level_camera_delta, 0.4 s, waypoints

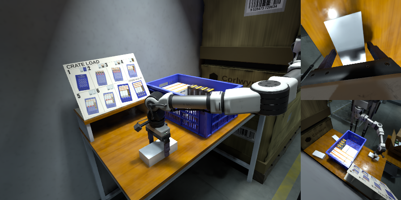R -3 472 577, 0 100 0, -60 0 80, 96. Base. Camera 1327, -3 39 92, 100 9 0

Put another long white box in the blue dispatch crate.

R500504500500500500472 B500500500
